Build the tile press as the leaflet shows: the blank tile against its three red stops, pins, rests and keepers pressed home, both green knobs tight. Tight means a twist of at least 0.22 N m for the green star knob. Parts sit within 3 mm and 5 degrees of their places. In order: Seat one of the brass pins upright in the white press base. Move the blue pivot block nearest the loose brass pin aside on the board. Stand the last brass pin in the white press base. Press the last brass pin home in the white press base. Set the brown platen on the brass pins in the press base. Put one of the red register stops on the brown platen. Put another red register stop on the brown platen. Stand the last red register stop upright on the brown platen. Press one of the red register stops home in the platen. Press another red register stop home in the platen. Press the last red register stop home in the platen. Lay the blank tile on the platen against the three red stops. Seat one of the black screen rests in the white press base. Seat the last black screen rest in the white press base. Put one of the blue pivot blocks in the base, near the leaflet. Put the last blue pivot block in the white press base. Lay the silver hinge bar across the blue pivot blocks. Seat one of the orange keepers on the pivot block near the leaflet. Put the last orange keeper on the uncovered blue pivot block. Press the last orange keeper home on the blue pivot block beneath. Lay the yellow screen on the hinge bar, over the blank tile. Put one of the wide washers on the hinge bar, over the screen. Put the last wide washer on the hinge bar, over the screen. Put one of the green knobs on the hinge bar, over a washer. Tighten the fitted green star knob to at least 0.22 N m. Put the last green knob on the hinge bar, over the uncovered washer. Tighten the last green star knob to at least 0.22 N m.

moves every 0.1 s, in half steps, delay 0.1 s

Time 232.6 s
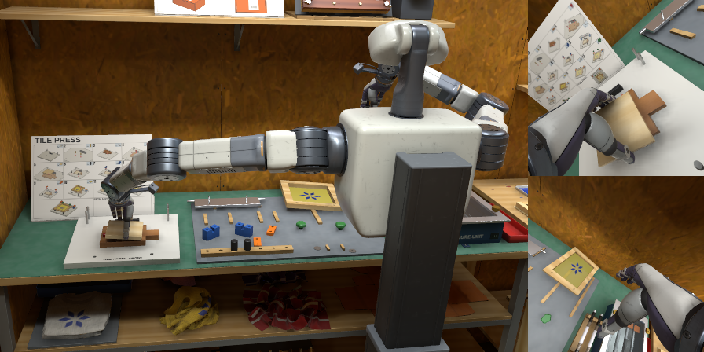C521 R590607709500600500484500599096t515488623i521606624m504606625r487607622l472604602e667590658 L395692651498600501517501401096t515514622i521394624m504394625r488394622l473401605e442605571

L501500497501500497500
L499500494504498491500
L500502491505496488500
L499504494
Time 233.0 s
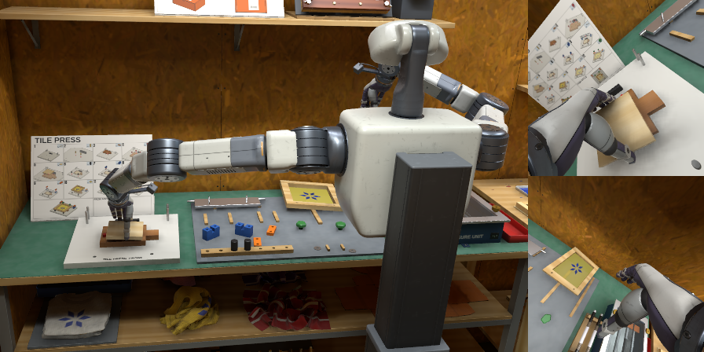C521 R590607709500600500484500599096t515488623i521606624m504606625r487607622l472604602e667590658 L395692651502600502518502402096t516514622i521394624m504394625r488394622l473401605e442606571

L501508497503500496500t497478503m500508501
L500508500
L500510500
L501510502
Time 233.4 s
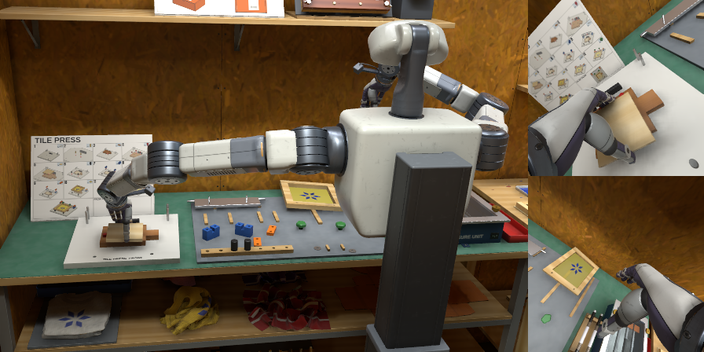C521 R590607709500600500484500599096t515488623i521606624m504606625r487607622l472604602e667590658 L395694650504600504518503402096t516514622i521394624m504394625r488394622l473401605e442607571

L500510500
L500510500e501516502
L500508500t496479503i500516504
L500506500
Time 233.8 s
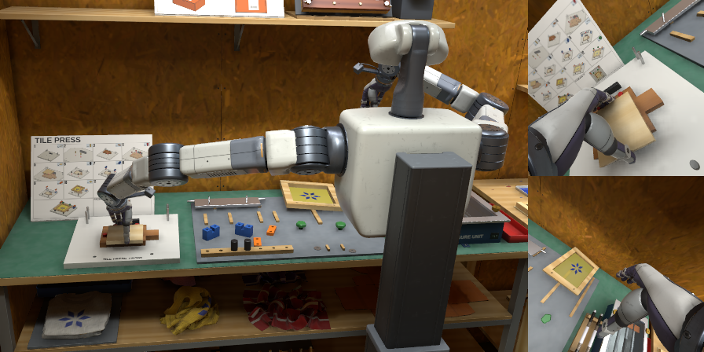C521 R590607709500600500484500599096t515488623i521606624m504606625r487607622l472604602e667590658 L395695650504600504518503402096t515514622i520394624m504394625r488394622l473401605e443609571

hold
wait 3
L498504501
L496502502
L495502503t495479503
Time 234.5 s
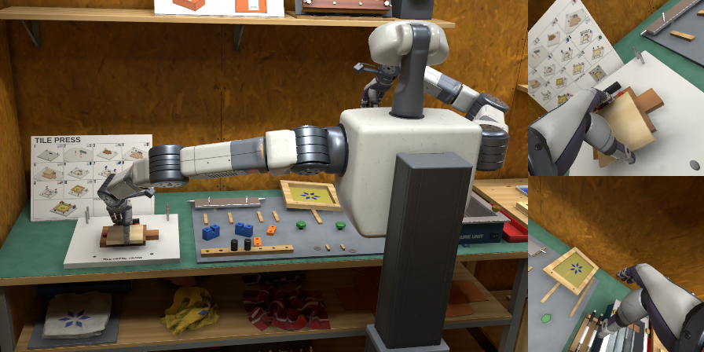C521 R590607708500600500484500599096t515488623i521606624m504606625r487607622l472604602e667590658 L395695650504600504518503402096t515515622i521394624m504394625r488394622l473401605e443610572

L495502503t496485503i500512504m500506501r501505501
Lt499495501i500504501m500502500r500502500l500499500
Lt500501500i500499500m500499500r500499500
Lt500502499i500496498m500496498r500496499l500498499
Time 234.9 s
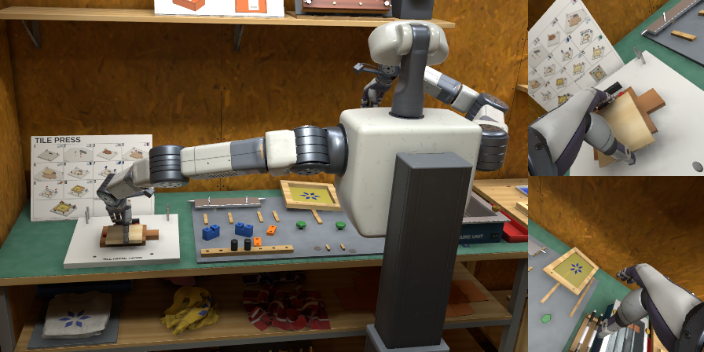C521 R590607709500600500484500599096t515488623i521606624m504606625r487607622l472604602e667590658 L394695651504600504518503402096t515516622i521394624m504394625r488394622l473401605e443610572

Lt500503498i500494497m500494497r500494497l500496498
Lt500506496i500490494m500492495r500493496l500492495
Lt500505497i500489493m500496498r500496497
Lt500501499i500494496
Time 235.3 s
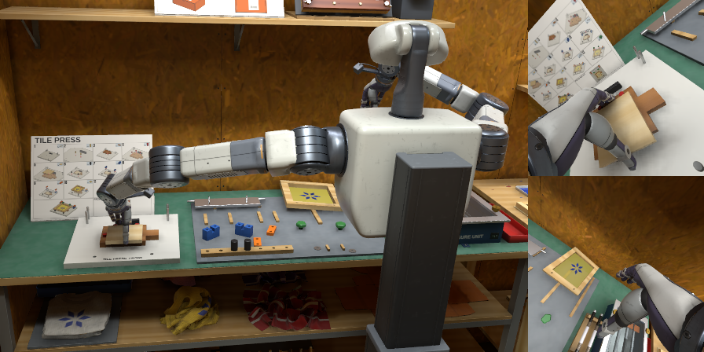C521 R590607709500600500484500599096t515488623i521606624m504606625r487607622l472604602e667590658 L394696651504600504518503402096t515522618i521390622m504387621r488388618l473396602e443610572

Lt500497501i500500499l499496497
Li500503501
Lt500498500l499496497
L499500503l499497498
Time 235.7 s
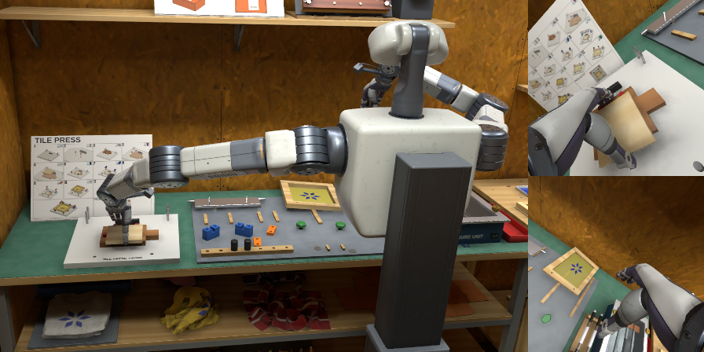C521 R590607709500600500484500599096t515488623i521606624m504606625r487607622l472604602e667590658 L394696651504600504518503402096t515520619i521387620m504387622r488387618l473394601e443610572

L499502507
L500502509
Ll499496497
L500500504
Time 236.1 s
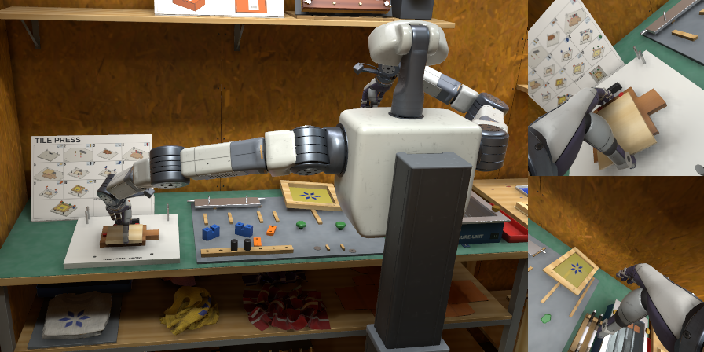C521 R590607709500600500484500599096t515488623i521606624m504606625r487607622l472604602e667590658 L394696652504600504518503402096t515520619i521388620m504387622r488387618l472393600e443611573

Lt500499501
L501498497
L501494493t500498501
hold
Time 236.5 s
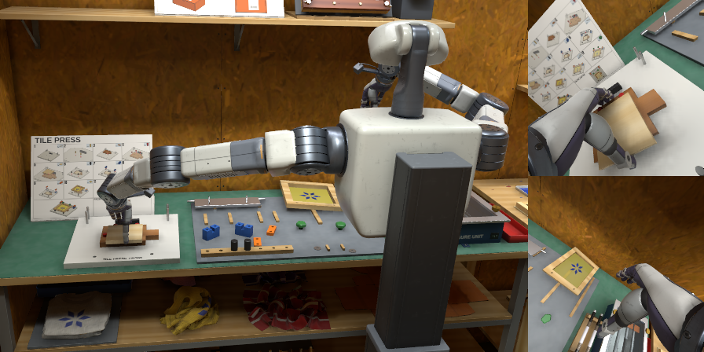C521 R590607709500600500484500599096t515488623i521606624m504606625r487607622l472604602e667590658 L394696652504600504518503402096t515520619i521388620m504387622r488387618l472392600e443611573

Lt500499500
hold
Lt500501500
hold
L499494498
L499484498
L502474499500496500500
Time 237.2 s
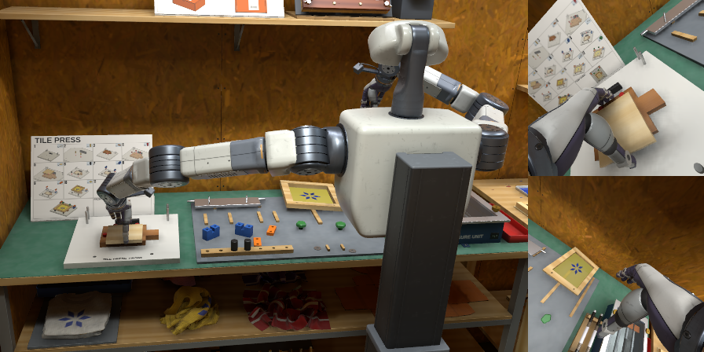C521 R590607709500600500484500599096t515488623i521606624m504606625r487607622l472604602e667590658 L394695651504600504518503402096t515519620i521388620m504387622r488387618l472392599e443610572

L506472499500492500500
L509478500500488500500
L511484499500490500500
L509490500500492500500
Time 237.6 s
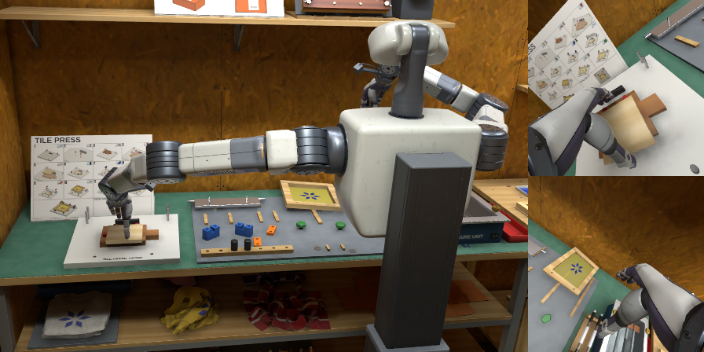C521 R590607709500600500484500599096t515488623i521606624m504606625r487607622l472604602e667590658 L395690651504600504523503403096t515519620i521388620m504387622r488387618l472391599e442606568

hold
hold
hold
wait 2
Lt500499500l500497498
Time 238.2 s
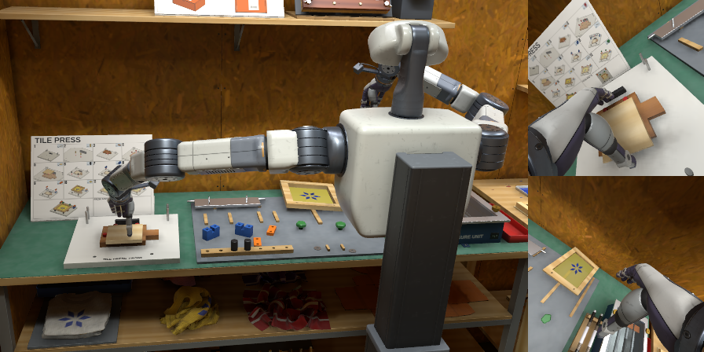C521 R590607709500600500484500599096t515488623i521606624m504606625r487607622l472604602e667590658 L396689651504600504526503404096t515519620i521388620m504387622r488387618l472391599e441604567

Lt500498501i501502502m500501501r499508502l500498498
Lt500496502i502504503m501503502r499535500l501520508
Lt500495503i502506504m502505503r501565478l505555503
Lt500495503m502506503r503561453l507568476
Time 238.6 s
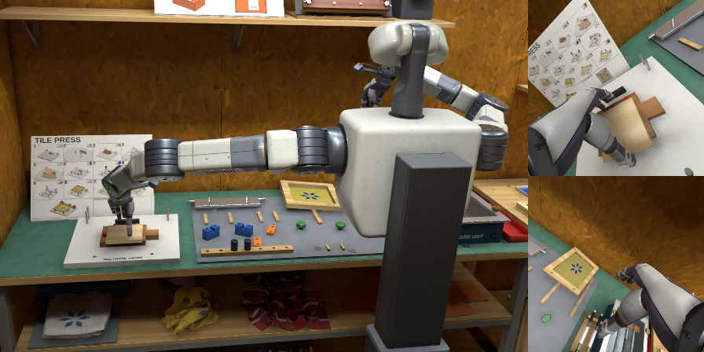C521 R590607709500600500484500599096t515488623i521606624m504606625r487607622l472604602e667590658 L396689651504600504526503403096t515517621i522390622m505389623r487410620l472401604e441604567

Lr503535454l505548454
Lr501509473l502518462
hold
Lr500500494l501500495
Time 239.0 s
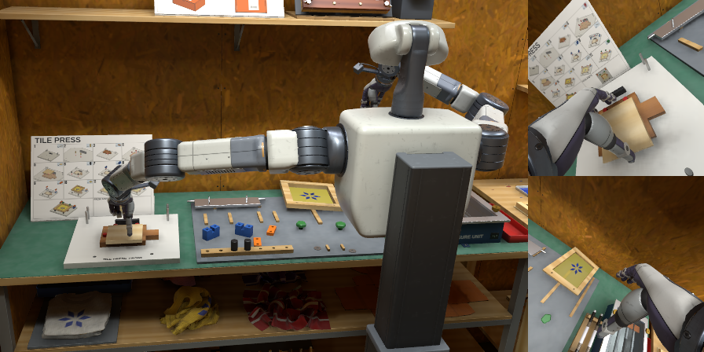C521 R590607709500600500484500599096t515488623i521606624m504606625r487607622l472604602e667590658 L396689651504600504526503403096t515513623i523394624m506394625r490460571l478462563e441604567

L511494499498498501500t500485502i501515501m500512500l501499497
L529482496498492501500t500484502
L553474493498486501500i500513500m500511500
L571472489498482501500t500494500i500511500m500512500
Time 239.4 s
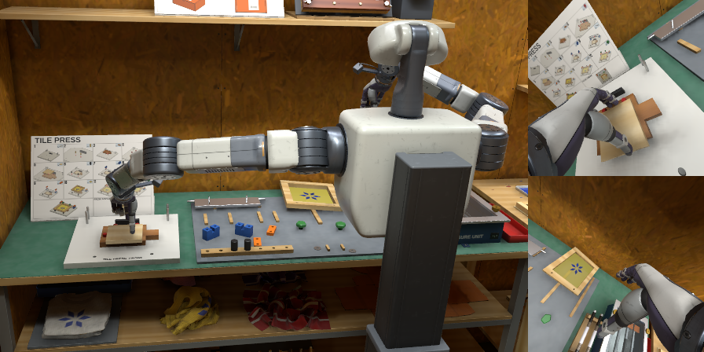C521 R590607709500600500484500599096t515488623i521606624m504606625r487607622l472604602e667590658 L399687651503600503529502404079t515500624i524408625m506404625r490460566l479461560e441602565

L582476488497482499500t500492500i500512500m500512500
L587482488499480498500i500512500m500512500
L591488488498478501500t500500498i500512500m500512500
L600492488498476501500t500493499i500505500m500512500
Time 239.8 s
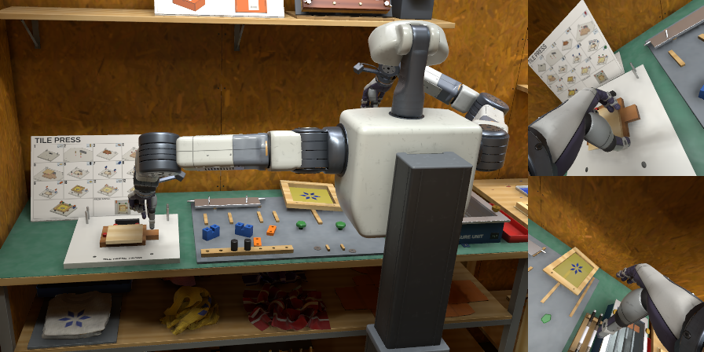C521 R590607708500600500484500599096t515488623i521606624m504606625r487607622l472604602e667590658 L415683648503600503541501409055t515491625i524422625m506418626r490460566l479461560e441597555

L606492487498476501500t500491500i500505500m500505500
L612494486498474501500t500489500i500503500m500505500
L613496488500474500500t500500499i500501500m500502500
L613502488500472500500t500494499i500505499m500506499r500500499l500500499
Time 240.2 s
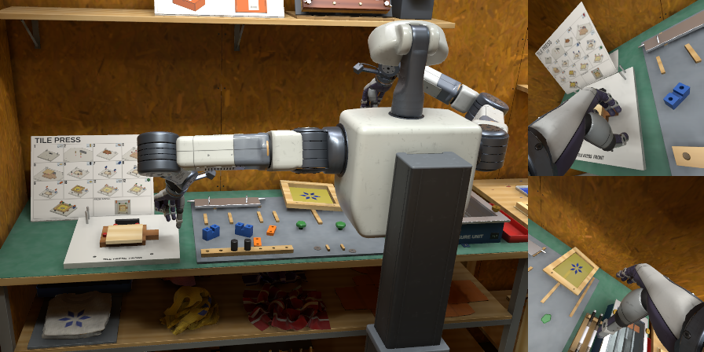C521 R590607708500600500484500599096t515488623i521606624m504606625r487607622l472604602e667590658 L436681645501600502555501416039t515482625i524428625m506427626r490460566l479461560e441595550

L615508487497472499500t500496500i500501500m500501500r500500499l500501500
L615512487497474499500r500500501
L614516485497474499500t500498500i499500500m501500500r500500501e497522563
L610520485498474501500t500499500i500499500m500499500
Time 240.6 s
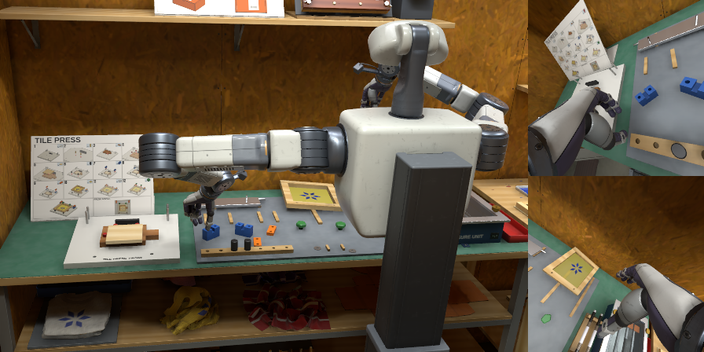C521 R590607709500600500484500599096t515488623i521606624m504606625r487607622l472604602e667590658 L458683643501600501569500428034t515479624i524430625m506430625r490460566l479461560e441598556

L604524488498476501500l500499500
L591530488497478499500
L566532492497484499500
L538526496498490501500
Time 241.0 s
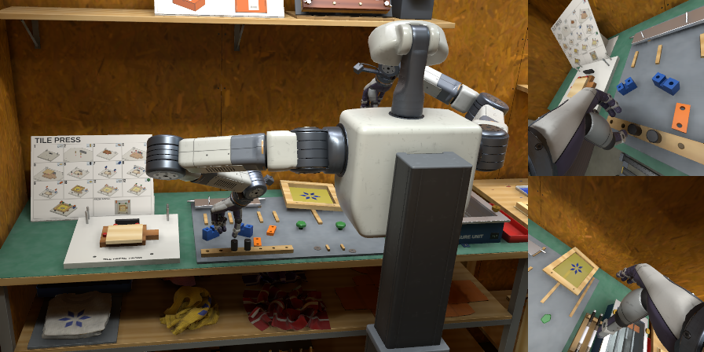C521 R590607709500600500484500599096t515488623i521606624m504606625r487607622l472604602e667590658 L477688640501600500579500439033t515478624i524429625m506429625r490460567l479461560e442604571

L517514498
hold
L499500498
hold
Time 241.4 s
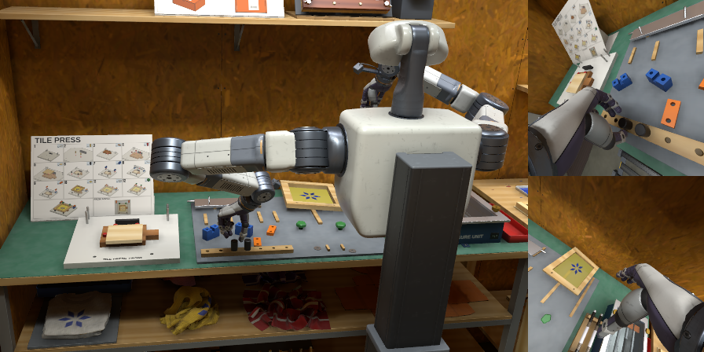C521 R590607709500600500484500599096t515488623i521606624m504606625r487607622l472604602e667590658 L481690640500600500581500442033t515478624i524429625m506429625r490460567l479461560e443607576

hold
L500512500500498500500
L500524500
L500530500
L500526500
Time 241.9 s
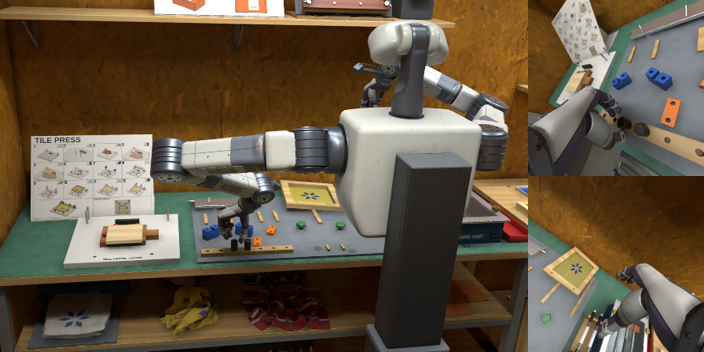C521 R590607709500600500484500599096t515488623i521606624m504606625r487607622l472604602e667590658 L481692639500600500582500442033t515478624i524429625m506429625r490460567l479461560e443608577

L500522500
L500520500
L500514500
hold
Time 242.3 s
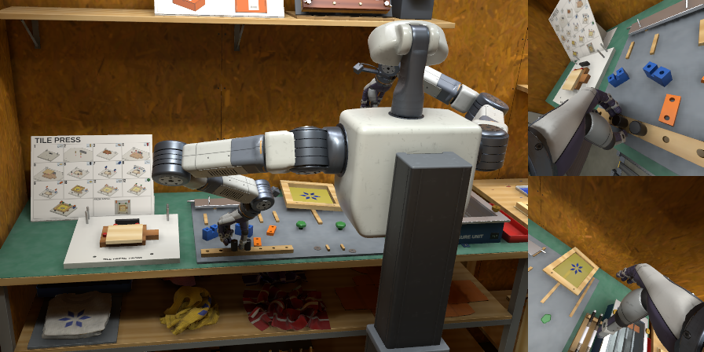C521 R590607709500600500484500599096t515488623i521606624m504606625r487607622l472604602e667590658 L481697639500600500582500442033t515478624i524429625m506429625r490460567l479461560e444610578

hold
Lt500495500i500505500m500505500
hold
Li500505500m500505500
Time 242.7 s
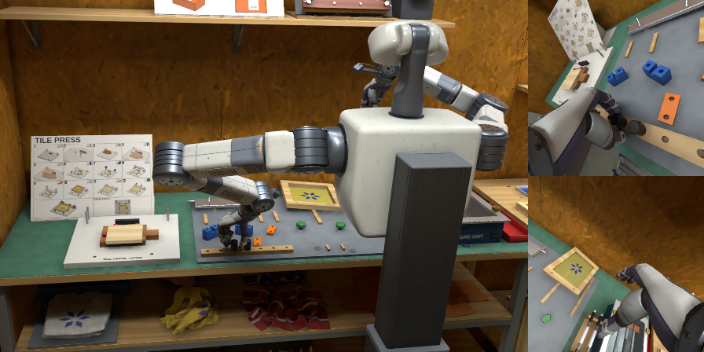C521 R590607709500600500484500599096t515488623i521606624m504606625r487607622l472604602e667590658 L481698639500600500582500442032t515477624i524430625m506430625r490460567l479461560e444611578

Lt499496500i500505500m500505500
Lt499496500i500505500m500505500
Lt500496500i500505500m500505500
Lt500496500i500505500m500505500
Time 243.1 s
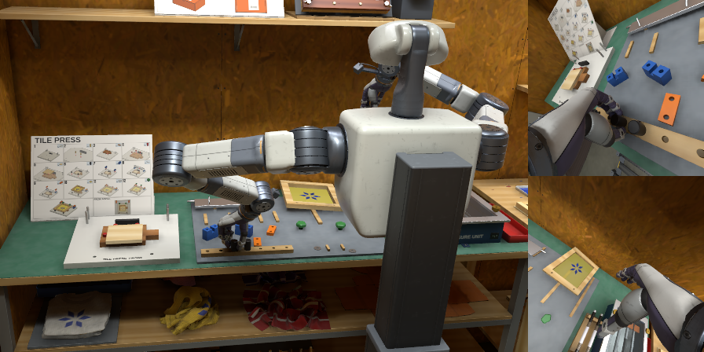C521 R590607709500600500484500599096t515488623i521606624m504606625r487607622l472604602e667590658 L481698639500600500582500442019t515471624i524437625m506437626r490460567l479461560e444611578

Lt500501500i500501500m500505500
Lt500498499i500501499m500501499
Lt501490497i499504498m500503497r500500498l500500499
Lt502482495i499508498m500506497r500500497l501500497
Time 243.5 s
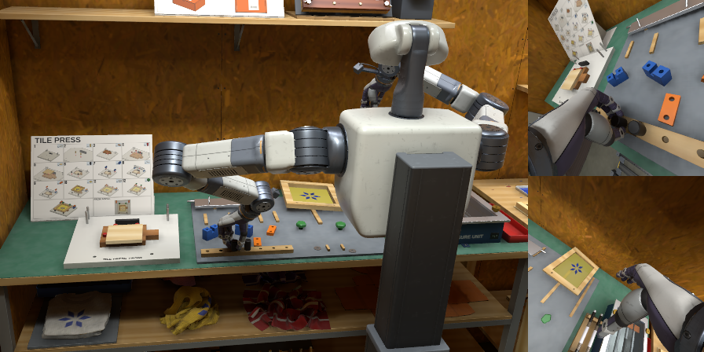C521 R590607709500600500484500599096t515488623i521606624m504606625r487607622l472604602e667590658 L481698640500600500582500442016t515471625i524439625m506440626r490460567l479461560e444611578

Lt502485496i499507498
Lt501486496i498508498r500500497
Lm500507497r500500497l501500498
Lt501486496r500500497l500500498
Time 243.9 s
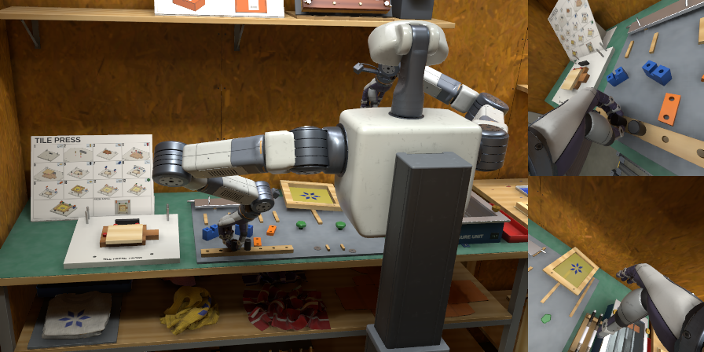C521 R590607709500600500484500599096t515488623i521606624m504606625r487607622l472604602e667590658 L481698639500600500582500442013t515468624i524439625m506440625r490460563l479461557e444611578

Lr500500497l500500498
Lt501485495i499509497r500500497l500500498
Lm499508497l500499498
L500496500t501484495r500499497l500499498
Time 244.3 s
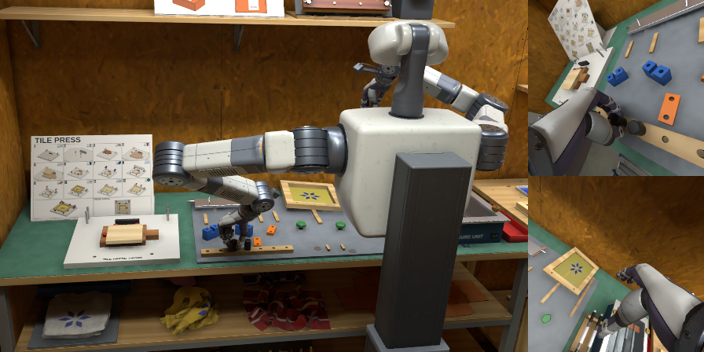C521 R590607709500600500484500599096t515488623i521606624m504606625r487607622l472604602e667590658 L481698640500600500582500442014t515469624i524439626m507440625r490460560l479460554e444611578

L500488500m499508496l500499498
L500478500t502483495i498509497l500499498
L500470500r500499499
L482468496500494500500t502482494l500499499
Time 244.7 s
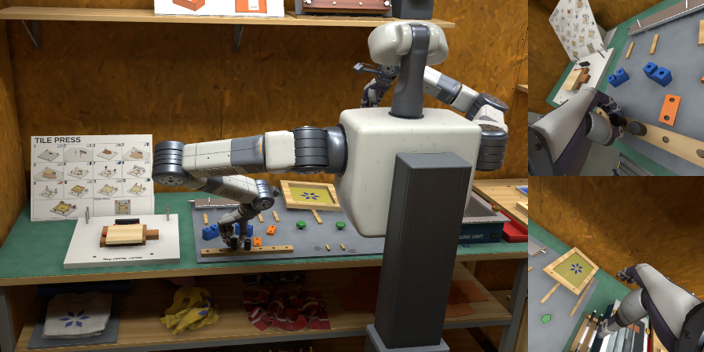C521 R590607709500600500484500599096t515488623i521606624m504606625r487607622l472604602e667590658 L481696640500600500582500442013t515468624i524440625m506441625r490459557l478459552e444610578

L451474492500486500500i498510496r499499499
L417482488500476500500r499499499
L394488484498470501500m500509496r499498499e489468449
L381490481498466501500e491468448
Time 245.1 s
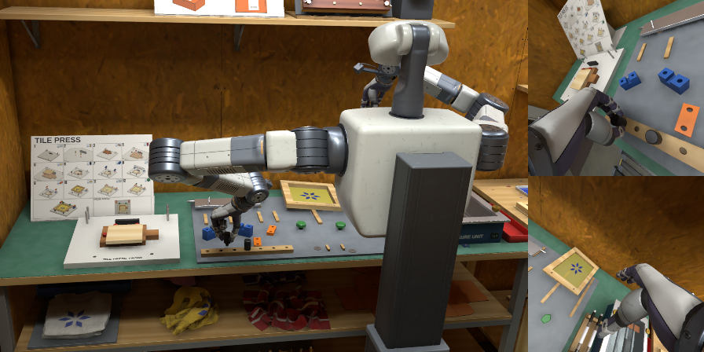C521 R590607709500600500484500599096t515488623i521606624m504606625r487607622l472604602e667590658 L473691638500600500586500449013t515468624i524440625m506441625r490458556l478458551e442606572

L380492482501466502500e494470454
L381494481501466502500
L381496481501466502500
L380498482501466502500
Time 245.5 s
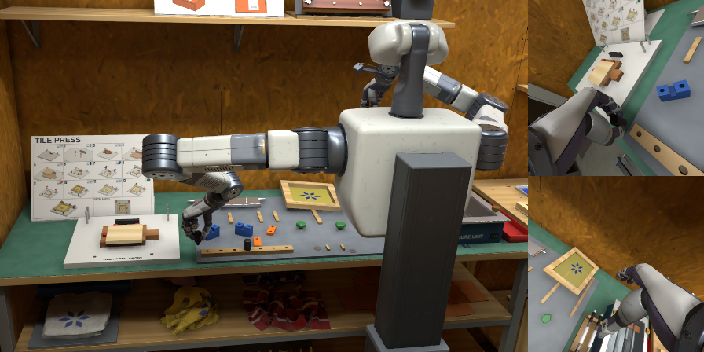C521 R590607709500600500484500599096t515488623i521606624m504606625r487607622l472604602e667590658 L450689635499600500595500470013t515469624i524440625m506441625r490457556l478458551e441600563

L380500482501466502500
L380502482498466501500
L381502481498466501500
L382504483501466502500
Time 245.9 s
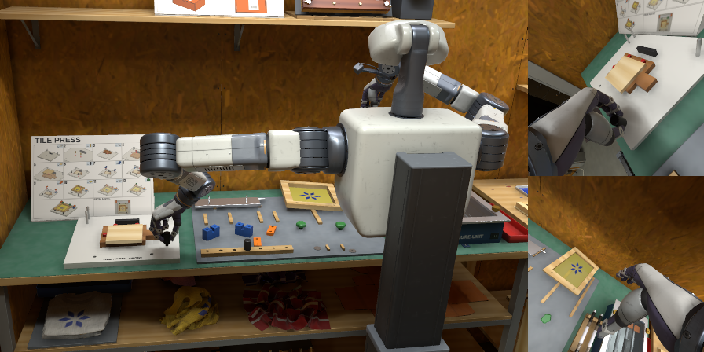C521 R590607708500600500484500599096t515488623i521606624m504606625r487607622l472604602e667590658 L427689631499600500600501492013t515469624i524440625m506441625r490457556l478458551e441599558

L380504482501466502500
L382506483499466503500
L381508481499466503500
L384514482499466503500e503518544
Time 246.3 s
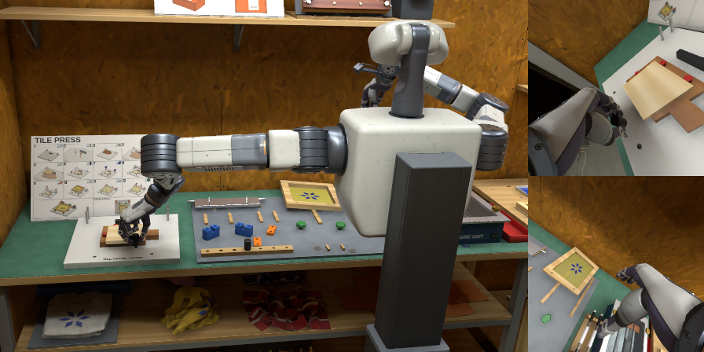C521 R590607708500600500484500599096t515488623i521606624m504606625r487607622l472604602e667590658 L404690628499600499599501515013t515469624i524440625m506441625r490457556l478458551e441600561

L387516483501468502500e504522554
L400514487501472502500e508522557
L424512488499478503500
L452510491499486503500
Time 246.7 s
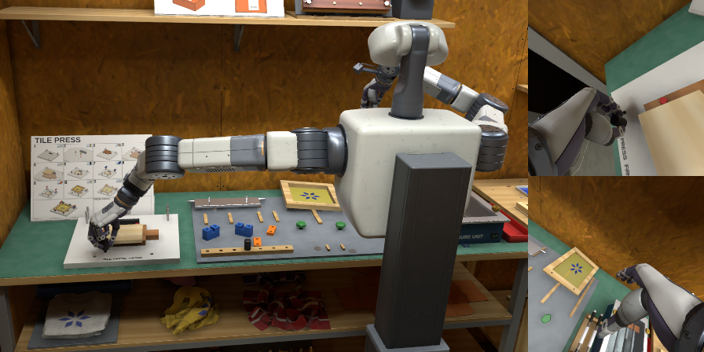C521 R590607709500600500484500599096t515488623i521606624m504606625r487607622l472604602e667590658 L382693624499600499593502536013t515469624i524440625m506441625r490457556l478458551e442604570

L478506496
L495502498501498502500
hold
hold
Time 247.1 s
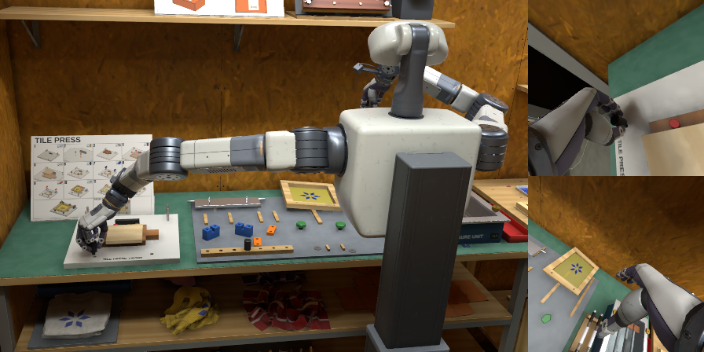C521 R590607709500600500484500599096t515488623i521606624m504606625r487607622l472604602e667590658 L376694623498600499591502542013t515469624i524440625m506441625r490457556l478458551e443606575

hold
L500510500
L500518500499500503500
L500516500
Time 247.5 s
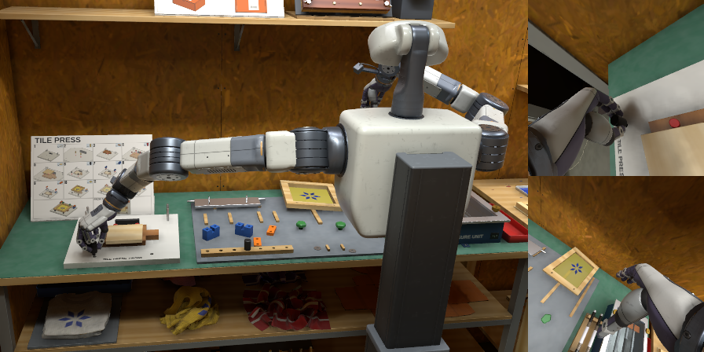C521 R590607709500600500484500599096t515488623i521606624m504606625r487607622l472604602e667590658 L376695623497600499591503542013t515469624i524440625m506441625r490457556l478458551e443606575

L500508500
Lt501481493m500508497
hold
hold
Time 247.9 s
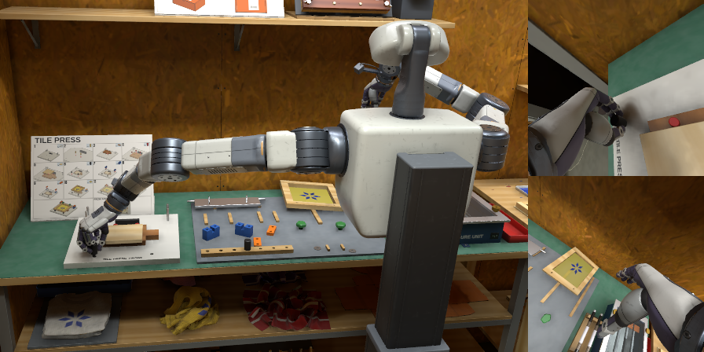C521 R590607708500600500484500599096t515488623i521606624m504606625r487607622l472604602e667590658 L376696623496600499591504542013t515469624i524440625m506441625r490457556l478458551e443607576

hold
L500506500
L500504500
L500502500
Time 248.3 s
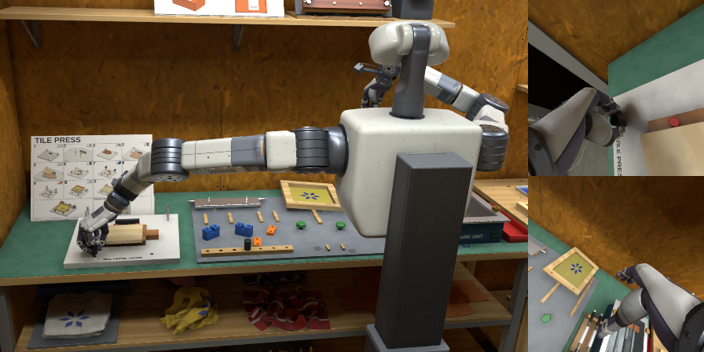C521 R590607708500600500484500599096t515488623i521606624m504606625r487607622l472604602e667590658 L376696623496600499591504542013t515469624i524440625m507441625r490457556l478458551e443607576

hold
L497500499
hold
hold
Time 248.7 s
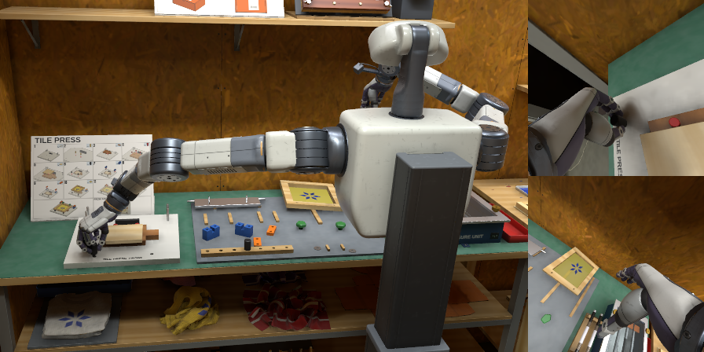C521 R590607709500600500484500599096t515488623i521606624m504606625r487607622l472604602e667590658 L376696623496600499591504542013t515469624i524440625m507440625r490457556l478458551e443607576

L501496502
L502498504
L499500503
L500504500
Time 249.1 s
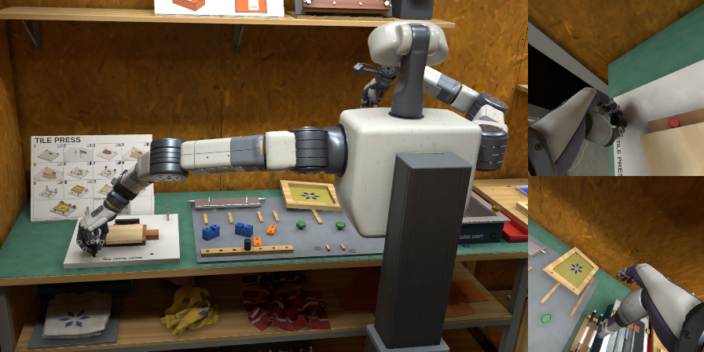C521 R590607709500600500484500599096t515488623i521606624m504606625r487607622l472604602e667590658 L376695624496600499591504542013t514469624i524440625m507440625r490457556l478458551e443607575

L500504500
L500504500
L500504500t503481494i498509497m499509496
hold
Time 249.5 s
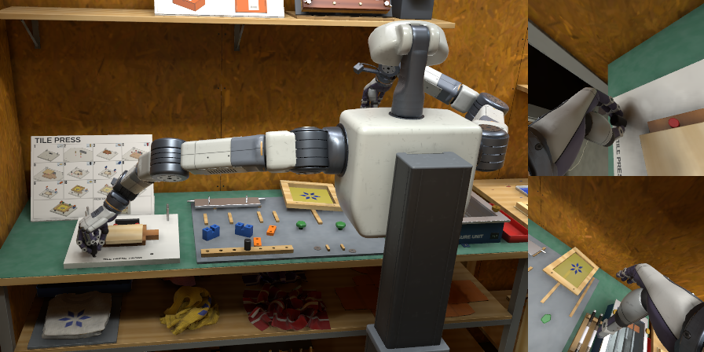C521 R590607708500600500484500599096t515488623i521606624m504606625r487607622l472604602e667590658 L376696623496600499591504542013t514468624i524440625m507440625r490457556l478458551e443607576

L501504502
L503500501
hold
L503500501
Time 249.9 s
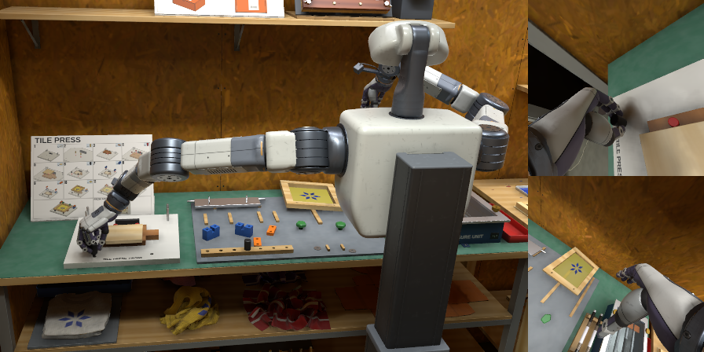C521 R590607709500600500484500599096t515488623i521606624m504606625r487607622l472604602e667590658 L376696624496600499591504542013t515468624i524440625m506441625r490457556l478458551e443607576

L501498497
hold
L501502497
hold
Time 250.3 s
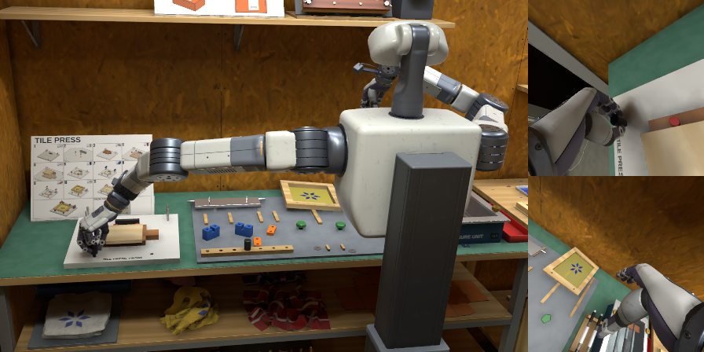C521 R590607709500600500484500599096t515488623i521606624m504606625r487607622l472604602e667590658 L376695623496600499591504542013t515468624i524440625m506441625r490457556l478458551e443607575

L501504502
L500504500
L500504500
L500504500
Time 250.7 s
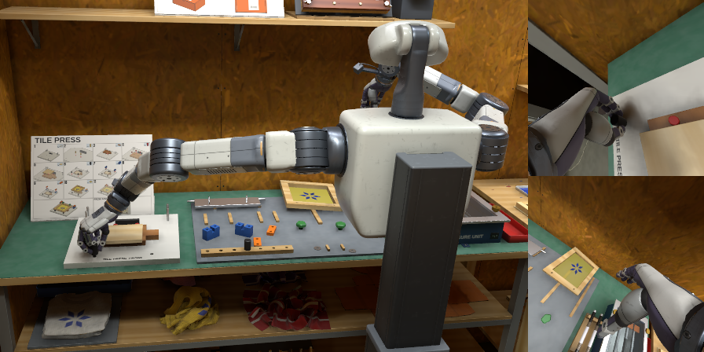C521 R590607709500600500484500599096t515488623i521606624m504606625r487607622l472604602e667590658 L376696623496600499591504542013t515468624i524440625m506441625r490457556l478458551e443607575

L500504500
L500504500
L500504500
L500504500
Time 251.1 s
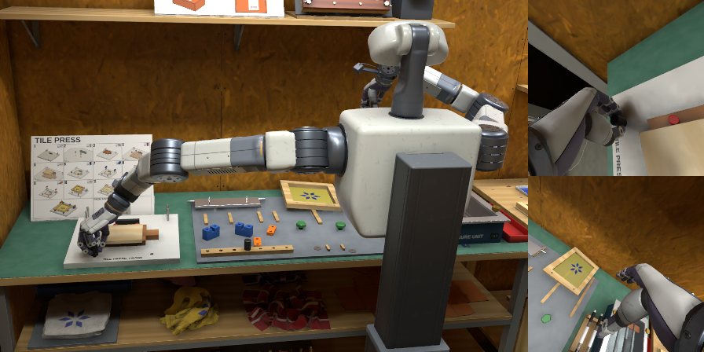C521 R590607709500600500484500599096t515488623i521606624m504606625r487607622l472604602e667590658 L376697623496600499591504542013t515468624i524440625m506441625r490457556l478458551e443608576

L500504500
L500504500
hold
L500504500
